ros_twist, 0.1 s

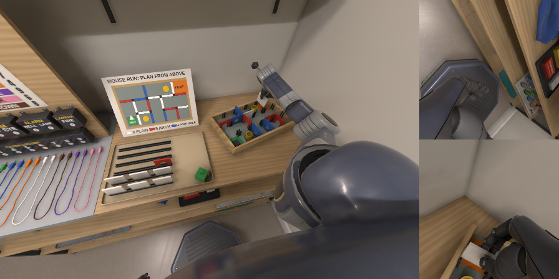R 598 -611 971, 26 -2 -97, 5 -100 3, 3, tips 15 38 124, 24 56 126, 6 56 125, -10 41 64, -21 39 58. L 98 250 686, 6 -99 -14, -40 -15 90, 96, tips 15 12 123, 21 -106 124, 4 -106 125, -13 -107 122, -28 -104 102. Base. Head -25 52. Camera 99 -33 1466, 55 -26 -79, -42 -91 0

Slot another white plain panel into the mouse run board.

right_twist: {linear: {x: 0.006, y: 0.004, z: -0.017}, angular: {x: 0.00, y: 0.00, z: 0.00}}
right_gripper: {position: 0.000}
right_thumb: {thumb_x: 0.000, thumb_y: 0.000, thumb_z: 0.000}
right_index: {index_x: 0.000, index_y: 0.000, index_z: 0.000}
right_middle: {middle_x: 0.000, middle_y: 0.000, middle_z: 0.000}
right_ring: {ring_x: 0.000, ring_y: 0.000, ring_z: 0.000}
right_little: {little_x: 0.000, little_y: 0.000, little_z: 0.000}
left_twist: {linear: {x: 0.000, y: 0.000, z: 0.000}, angular: {x: 0.00, y: 0.00, z: 0.00}}
left_gripper: {position: 0.096}
left_thumb: {thumb_x: 0.000, thumb_y: 0.000, thumb_z: 0.000}
left_index: {index_x: 0.000, index_y: 0.000, index_z: 0.000}
left_middle: {middle_x: 0.000, middle_y: 0.000, middle_z: 0.000}
left_ring: {ring_x: 0.000, ring_y: 0.000, ring_z: 0.000}
left_little: {little_x: 0.000, little_y: 0.000, little_z: 0.000}
cmd_vel: {linear: {x: 0.000, y: 0.000}, angular: {z: 0.00}}
head: {pan: 0.00, tilt: 0.00}
